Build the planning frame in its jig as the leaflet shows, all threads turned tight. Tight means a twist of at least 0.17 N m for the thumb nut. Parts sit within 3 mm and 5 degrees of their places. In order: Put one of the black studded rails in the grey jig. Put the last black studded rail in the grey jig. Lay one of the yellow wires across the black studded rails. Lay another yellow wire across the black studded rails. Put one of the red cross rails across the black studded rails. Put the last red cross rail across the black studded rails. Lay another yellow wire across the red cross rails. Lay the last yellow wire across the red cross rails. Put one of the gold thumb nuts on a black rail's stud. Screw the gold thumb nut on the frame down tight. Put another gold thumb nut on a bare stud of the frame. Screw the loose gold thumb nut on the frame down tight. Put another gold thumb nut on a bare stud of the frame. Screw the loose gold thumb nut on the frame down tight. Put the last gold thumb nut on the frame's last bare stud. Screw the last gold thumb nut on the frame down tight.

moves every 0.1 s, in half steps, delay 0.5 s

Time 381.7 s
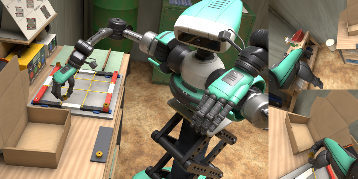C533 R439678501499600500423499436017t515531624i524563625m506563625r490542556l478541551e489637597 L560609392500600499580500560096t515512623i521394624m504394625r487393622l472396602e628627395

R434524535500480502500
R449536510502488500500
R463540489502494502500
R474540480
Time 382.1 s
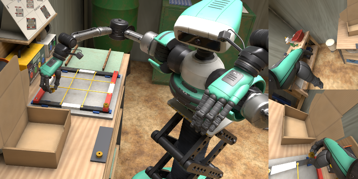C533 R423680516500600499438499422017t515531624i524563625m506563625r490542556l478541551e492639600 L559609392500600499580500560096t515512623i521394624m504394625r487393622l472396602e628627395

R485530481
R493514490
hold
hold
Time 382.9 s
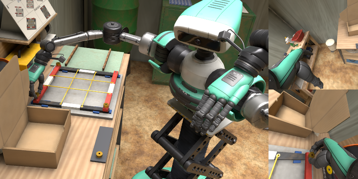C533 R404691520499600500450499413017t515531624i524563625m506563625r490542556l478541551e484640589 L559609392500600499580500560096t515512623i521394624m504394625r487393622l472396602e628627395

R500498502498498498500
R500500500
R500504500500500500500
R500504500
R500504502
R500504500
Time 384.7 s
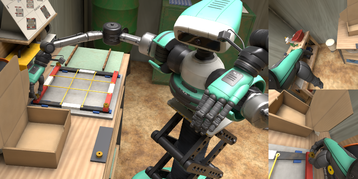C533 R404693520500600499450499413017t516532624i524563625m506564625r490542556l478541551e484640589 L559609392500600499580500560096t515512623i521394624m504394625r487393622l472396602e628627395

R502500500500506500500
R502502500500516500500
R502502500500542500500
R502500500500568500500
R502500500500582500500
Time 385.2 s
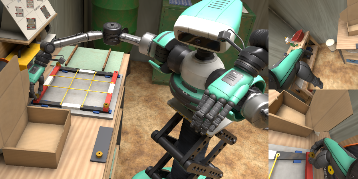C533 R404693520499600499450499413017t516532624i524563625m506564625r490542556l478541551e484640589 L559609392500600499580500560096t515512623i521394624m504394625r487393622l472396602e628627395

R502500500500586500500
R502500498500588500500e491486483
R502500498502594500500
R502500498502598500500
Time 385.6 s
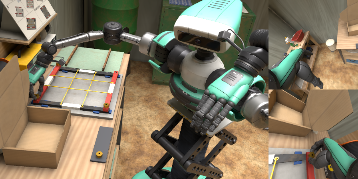C533 R404694520500600499437499422017t516532624i524563625m506564625r490542556l478541551e485640591 L559609392500600499580500560096t515512623i521394624m504394625r487393622l472396602e628627395

R502500498502600500500
R502498498502584500500e475488430
R502498500502546500500
hold
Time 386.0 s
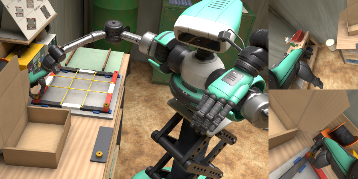C533 R405694520500600499404499473016t515532624i524563625m506564625r490542556l478541551e485638591 L559609392500600499580500560096t515512623i521394624m504394625r487393622l472396602e628627395

hold
Rt501510497i499495498m499494498
R500500500500496498500t501504499i500498499m500498499
R500500500500494500500t500499500i500501500m500501500
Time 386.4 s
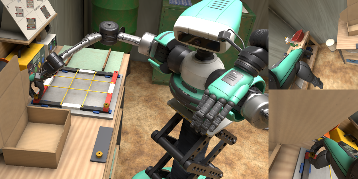C533 R404694520499600499409499541016t515532624i524563625m506564625r490542556l478541551e480636578 L559609392500600499580500560096t515512623i521394624m504394625r487393622l472396602e628627395

R502498500500490500500t500499500
R502498500500478500500t500499500i500502500m500502500
R500500500500464500500t500498500i500502500m500502500
R500500502500436500500t500496500i500504500m500504500
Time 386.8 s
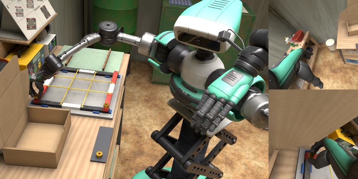C533 R405694520499600500411499546017t516532624i524563625m506564625r490542556l478541551e480635576 L559609392500600499580500560096t515512623i521394624m504394625r487393622l472396602e628627395

R500500504500410498500
R500500504498402500500t500497500m500501500r500500503l500500502e526506556
R500500502498406500500t500498500r500499504l500499503
R500498502498410500500i499500500m500500501r500497504l501498506
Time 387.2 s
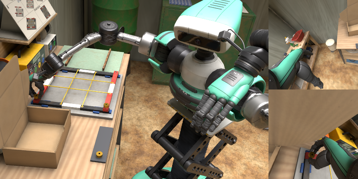C533 R405694520499600500407499538020t516530624i524565625m506566625r490542556l478541551e480636579 L559609392500600499580500560096t515512623i521394624m504394625r487393622l472396602e628627395

R500500502498414500500t500498500m500501500r500499505
R498498502498416500500l500500503
R498498500498416500500r500500504l500500502
R498498500498416500500r500500502l500500502
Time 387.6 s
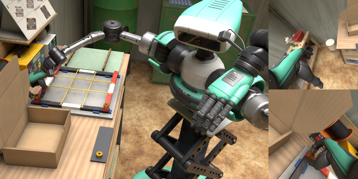C533 R405694520500600500402500480028t516526624i524569625m506569625r490542557l478541551e485638590 L560609392500600499580500560096t515512623i521394624m504394625r487393622l472396602e628627395

R498500500500418500500r500500502
R498500500500420502500
R500500500500426502500r500500501
R500500500500452500500
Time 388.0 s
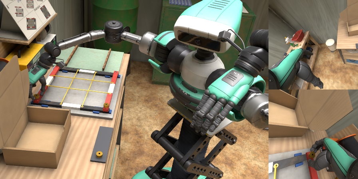C533 R405694520500600500434500425030t515524624i524569625m506569625r490541563l479540557e486640591 L560609392500600499580500560096t515512623i521394624m504394625r487393622l472396602e628627395

hold
R500498502
hold
hold
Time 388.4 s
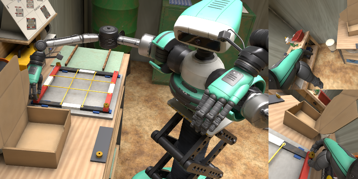C533 R404694520500600499490499401030t515524624i523569625m506570625r490541565l478539559e480643578 L559609392500600499580500560096t515512623i521394624m504394625r487393622l472396602e628627395

hold
hold
R500502500
hold
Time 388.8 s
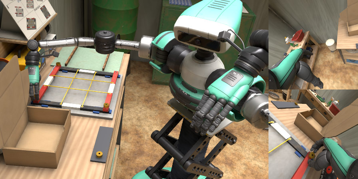C533 R404694520500600499511499401030t515524624i523569625m506570625r490540566l478539559e477644569 L559609392500600499580500560096t515512623i521394624m504394625r487393622l472396602e628627395

hold
hold
R500498500500502500500t500504500i500495500m500496500
R500498500500504500500
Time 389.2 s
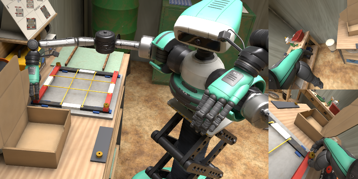C533 R404694520500600499511499401030t515524624i523569625m506570625r490540566l478539559e477643569 L559609392500600499580500560096t515512623i521394624m504394625r487393622l472396602e628627395

R498500500500510500500i500495500m500496500
R500500500500520500500t499503500i500499500m500496500
R500500502500548500500t499503501m500496501
R500500502500574500500t500503500i500501500m500497500
R504500502500584500500t501506499i500495499m500498499
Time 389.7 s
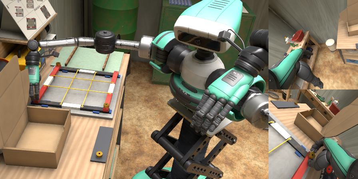C533 R404694520500600499510500400029t515525624i523568625m506569625r490540566l478539559e477644569 L559609392500600499580500560096t515512623i521394624m504394625r487393622l472396602e628627395

R504498500500584502500t502519493i498488496m500491495r500500498l501500498
R502498500498584502500t503525490i498485495m499487493r500500497e523482544
R502498500498582502500t503521492i498488496m499488495l501500497
R502498498500582500500t503519493r500500497
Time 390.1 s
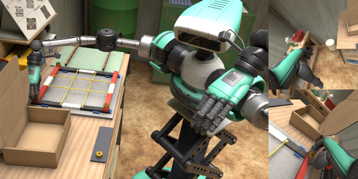C533 R404694520500600500491500400020t515529624i524565626m506564625r490540566l478540559e479643577 L559609392500600499580500560096t515512623i521394624m504394625r487393622l472396602e628627395

R500498498500586500500m500490496r500500497l501500498
R500498498500594500500t503517494l500500498
R500498498500602500500t503516494i498490497m500491496r500500497l500500498e477484454
R500496498500608500500t503515495m500492497l500500498
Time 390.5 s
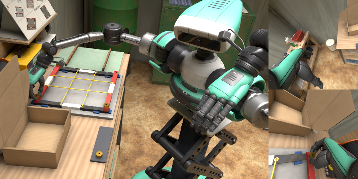C533 R404694520500600500434500425016t514532624i524563625m506563625r490540564l479540558e486641591 L559609392500600499580500560096t515512623i521394624m504394625r487393622l472396602e629627396

R500496498502604500500t503514495i498491497r500501497l500501498
R500496498502566500500m500493497l500501498
R502498500502524500500
R502498502r500501499l500501499
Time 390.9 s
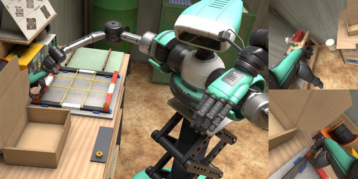C533 R405694520500600500402500479015t514533623i524563625m506563625r490540561l479540555e485639590 L559609392500600499580500560096t515512623i521394624m504394625r487393622l472396602e629627396

Rt502511497i498493498m501495498l500501499
Rr499501499
Rr499501499
R502496498m500494498
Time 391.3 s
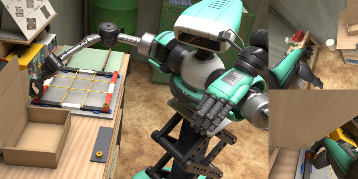C533 R404694519499600499411500545016t514532623i524562625m505562625r490541558l479540552e480637577 L559609392500600499580500560096t515512623i521394624m504394625r487393622l472396602e628627396

hold
R502496500
hold
hold
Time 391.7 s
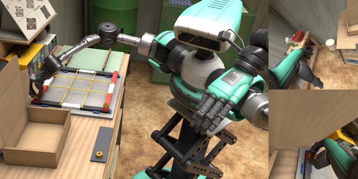C533 R404694520500600500411500546016t514532624i524563625m506563625r490542556l478542551e479637576 L559609392500600499580500560096t515512623i521394624m504394625r487393622l472396602e628627396

Rt501506499i499496499m500497499
R502498500500496500500t500501500i500500501m500499500
R502498500500494500500t500499500i500501500m500501500
R502498500500490500500t500498500i500501500m500502500
R502498500500478500500i500502499m500502499
R502498502500464500500t500497500i500502500m500502500
R500498502498436500500t500497500i500503500m500503500
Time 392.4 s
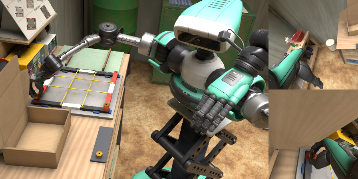C533 R404694520500600500411500546017t514531624i524563625m506563625r490542556l478542551e479637576 L559609392500600499580500560096t515512623i521394624m504394625r487393622l472396602e628627396

R500500502498410500500e527504562
R500500504500404500500t500498500r500499502l500499501
R500498504500406500500r501497503l500500503
R498500502498410500500t501498500r500499506l500499503
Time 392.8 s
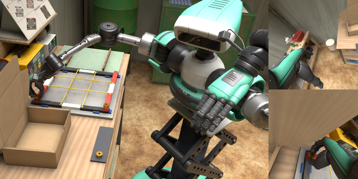C533 R405694519500600500407500537021t514529624i524566626m506566625r490542556l478542551e480637579 L559609392500600499580500560096t515512623i521394624m504394625r487393622l472396602e628627396

R498500502498414500500r500499504l501498506
R498498502498416500500r500500503
R498498502498414500500r500500502l500500503
R500500500498412500500r500500502l500500502
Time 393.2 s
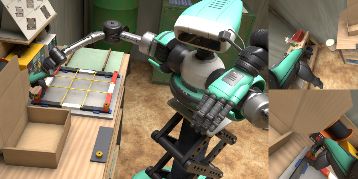C533 R405694520500600500402500480027t514526624i524569626m506569625r490542556l478541551e485638590 L560609392500600499580500560096t515512623i521394624m504394625r487393622l472396602e629627396

R500500498500416500500r500500502
R498500498500420500500r500500502e470504414
R498500500500428500500r500500502
R500496500500456502500
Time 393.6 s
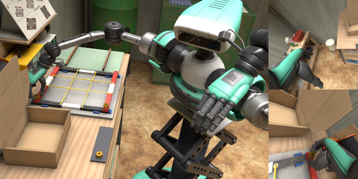C533 R405694520500600500434500425029t515525624i524569626m506569625r490540562l478539557e486640591 L559609392500600499580500560096t515512623i521394624m504394625r487393622l472396602e629627396

R502500500500484500500
R500498504500498500500
hold
R500500502
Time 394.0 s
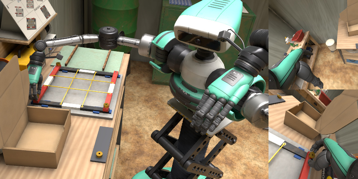C533 R404694520500600500491500400029t515525624i524569626m506569625r490540565l478539559e480643577 L559609392500600499580500560096t515512623i521394624m504394625r487393622l472396602e628627396

hold
hold
hold
hold
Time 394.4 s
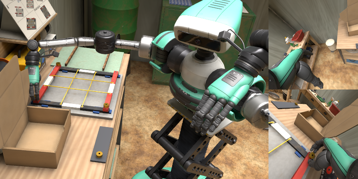C533 R404694520500600499511499401029t515525624i524569626m506569625r490540566l478539559e477643568 L560609392500600499580500560096t515512623i521394624m504394625r487393622l472396602e628627395

hold
R498500502
hold
hold
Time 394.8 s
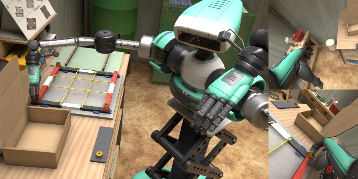C533 R404694520500600499511499401029t515525624i524569626m506569625r490540566l478539559e477643569 L559609392500600499580500560096t515512623i521394624m504394625r487393622l472396602e628627395

hold
R502498498500502500500t500504501i500494500m500495500
R500500498500504500500
R500500500500510500500t500504500i500494500m500495500
R500500502500520500500i499498499m500499499
R500500504502548500500t500507498i499495499m500497499r500500499l501500499
R500500504500574500500t501515495i498492497m500494497r500500497l501500497
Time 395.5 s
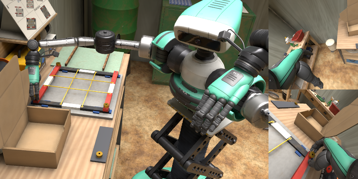C533 R404694520500600499511499401029t515525624i524569626m506569625r490540566l478539559e477643568 L559609392500600499580500560096t515512623i521394624m504394625r487393622l472396602e628627395

R502498502500586502500t503522492i498487496m499489496
R502498502500586502500t503524491i498486495m499488495r500500497e529480562
R502498498498582502500i498485495m499487495r500500497l501500498
R502498498498582500500m500488495l501501498
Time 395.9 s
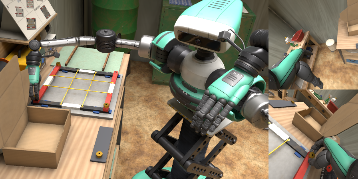C533 R404694520500600499502499400020t515529624i524564626m506564625r490540566l478539559e478643573 L560609392500600499580500560096t515512623i521394624m504394625r487393622l472396602e628627395

R502498498500582500500t504521493i498487496m500489496r500500497l500501498
R502498498500584500500t505520493i498488496m500490496l500500498
R502498498500594500500t505518494i498489496m500491496r500501497l500500498
R502498498500604500500t504514496i498491497m500493497l500501498e477484454
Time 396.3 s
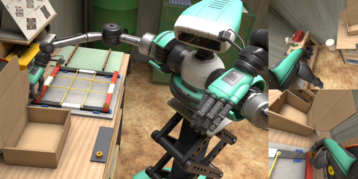C533 R404694520500600501446500416016t514532623i524563625m506563625r490540563l479539556e484641589 L559609392500600499580500560096t515512623i521394624m504394625r487393622l472396602e628627396

R502498498502608502500t503513496r500501498
R500498498502602502500t503512497m500494498r500501498l500501499
R500496498502566500500l500501499
R502496498502526500500t503514496r499501499
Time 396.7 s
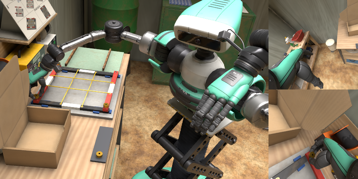C533 R404694520500600499408500462016t514532624i525563625m506563625r490540560l479540554e486639592 L559609392500600499580500560096t515512623i521394624m504394625r487393622l472396602e629627396

R502498500t503511497i498493498m500495498r499502499
hold
hold
Rt502508498i499493498m500496498
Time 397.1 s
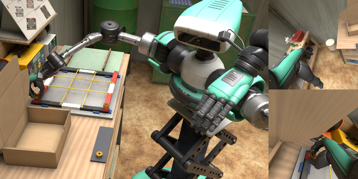C533 R404694520499600499407500537017t515531624i524563625m506563625r490541557l479541552e481636580 L559609392500600499580500560096t515512623i521394624m504394625r487393622l472396602e628627395

hold
hold
R502496498t502509497
hold
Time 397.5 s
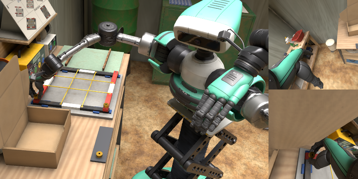C533 R404694520499600499412500547017t515531624i524563626m506563625r490543556l478542551e479636576 L559609392500600499580500560096t515512623i521394624m504394625r487393622l472396602e628627395

Rt502510497
Rt502511497i498492498m499494498
R502498500500498500500t501506499i499496499m500497499
R502498500500496500500t500499500i501500500m501500500
R502498500500494500500i500501500m500501500
R502498500500494500500t500498500i500501500m500502500
R500498500500486500500t500498500i499502500m500502500
R500498500500474500500t500497500i500502500m500503500
R500498502500450500500t500497500i500503500m500503500e515498541
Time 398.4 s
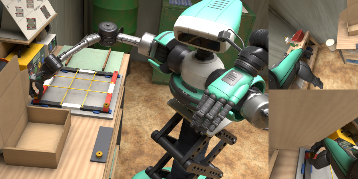C533 R404694520499600500411500546018t515531624i524563626m506563625r490543556l478542551e479636576 L559609392500600499580500560096t515512623i521394624m504394625r487393622l472396602e628627395

R500500504500420500500i500503500r500499501l500500501
R502500504500404500500r500499502
R500500504500404500500t500499500i500501499m500501500r500498506l501498505
R500500502498408500500t500498500r500500505l500499503
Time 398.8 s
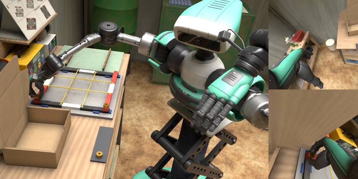C533 R405694519499600500408500540022t515529624i524566626m507566625r490543556l478542551e480636578 L559609392500600499580500560096t515512623i521394624m504394625r487393622l472396602e628627395

R498500502498412500500r500499503l501497504
R498500502498414500500r500500502l501498503
R498500502498416500500r500500502l501499504e486506479
R498498502500416500500r500500502
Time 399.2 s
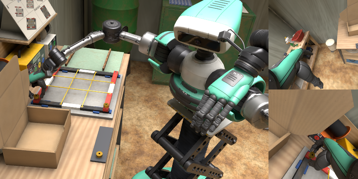C533 R405694520500600500401500489028t515526624i524569626m507569625r490542557l478542552e484638588 L560609392500600499580500560096t515512623i521394624m504394625r487393622l472396602e628627395

R498498502500416500500r500500502
R500500500498420500500r500500502
R500500498500424500500
R500500498500438500500r500499501
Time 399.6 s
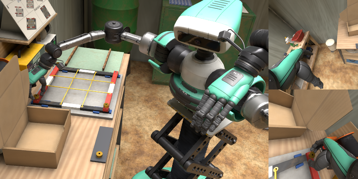C533 R405694520500600500429500430030t515524624i524569625m507569625r490541562l479539557e486640592 L560609392500600499580500560096t515512623i521394624m504394625r487393622l472396602e628627395

R502500500500468500500r500499501
hold
R500498502
hold
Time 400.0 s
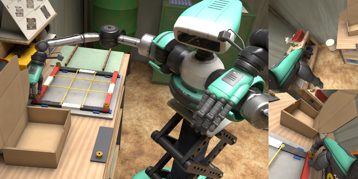C533 R404694520500600499482499402030t515524624i524569625m507569625r490541565l479539559e481642581 L559609392500600499580500560096t515512623i521394624m504394625r487393622l472396602e628627395

hold
hold
hold
R498500502
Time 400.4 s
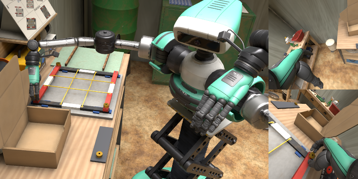C533 R404694520500600499511499401030t515524624i524569625m507569625r490540566l479539559e477644569 L559609392500600499580500560096t515512623i521394624m504394625r487393622l472396602e628627395

hold
hold
hold
Rt500504500i500496500m500495500
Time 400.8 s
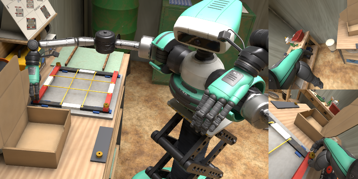C533 R404694520500600499510499401030t515524624i524569625m507569625r490540566l479539559e477644569 L559609392500600499580500560096t515512623i521394624m504394625r487393622l472396602e628627395

R500500500500504500500
R500500500500510500500i500496500m500495500
R500500500500520500500t500503500i500496500m500496500
R500500502500548500500m500499500
R502500502500574500500t500503500i500497500
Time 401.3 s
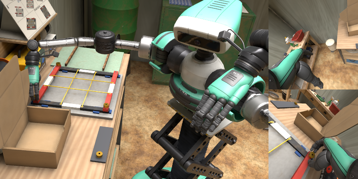C533 R404694520500600499510499401030t515524624i524569625m507569625r490540566l479539559e477644568 L559609392500600499580500560096t515512623i521394624m504394625r487393622l472396602e628627395

R502498502500586502500t500505499i499497499m500496498
R502498502500586502500t502518494i498490497m499489495r500500498l500500498
R502498500498582500500t504530487i497484494m499483492r500500497
R502498498498582500500t504527489m499485494l501500497e512484521
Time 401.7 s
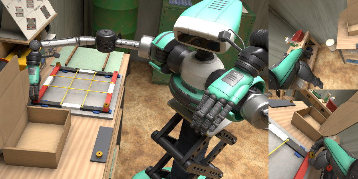C533 R404694520500600500498500400020t515529624i524564625m507564626r490540566l479539559e478644572 L559609392500600499580500560096t515512623i521394624m504394625r487393622l472396602e628627395

R502498498500582500500r500500497
R502498498500584502500t505524491i497486496m499487495r500500497l501501497
R502500498500594500500t504522492i498487496m499488495
R502498496500602500500t504517494i498490497m500490496r500500497l500500498
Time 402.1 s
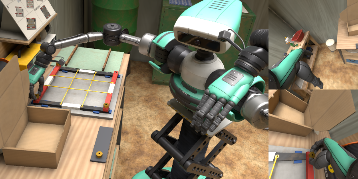C533 R404694520500600500440500420016t514532623i524563625m506563625r490540565l479539558e484642589 L560609392500600499580500560096t515512623i521394624m504394625r487393622l472396602e628627395

R500498496502608500500t503514495i499491497m500492497l500500498e469484430
R500498496502604500500t503512497i498493498m500493498r500501497l500500498
R500496498502566500500t503511497m500494498l500501498
R502498498502524500500t503511497r500501498
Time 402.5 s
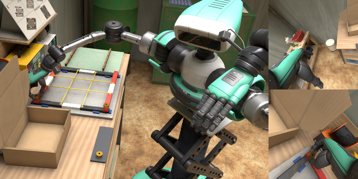C533 R404694520500600499405499470015t514532623i524563625m506562625r490540561l479540555e486639592 L560609392500600499580500560096t515512623i521394624m504394625r487393622l472396602e629627396

R502498500t503511497i499494498m500495498r500501499l500501499
Rl500501499
Rt502509498i499495499
Rt500503499i500498499m500499499
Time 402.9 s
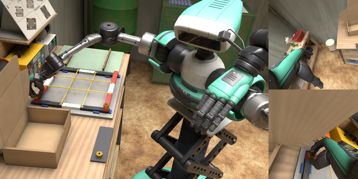C533 R404694520499600499409500542016t514531624i524563625m506562625r490540558l479540553e480637579 L559609392500600499580500560096t515512623i521394624m504394625r487393622l472396602e629627396

R500498498500496500500t500499500i500501500m500501500r500499500l500499501
R500498500500494500500i500501500m500501500
R500498500500490500500t500498500i500502500m500502500
R502498500500480500500t500498500i500502500m500502500
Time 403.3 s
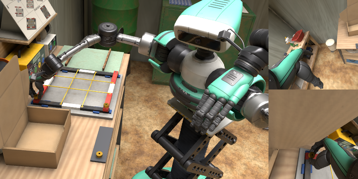C533 R404694520499600499411500546017t515531624i524563625m507562625r490541557l478541551e480637577 L559609392500600499580500560096t515512623i521394624m504394625r487393622l472396602e629627396

R502500500500464500500t500495500i500504500m500506500r500500501l501500501
R500500502500436498500t501497500m500506499r500500504l501498502
R500500504500410498500r500499504l501499505
R500498504500402500500i500501500m500501500r500500506
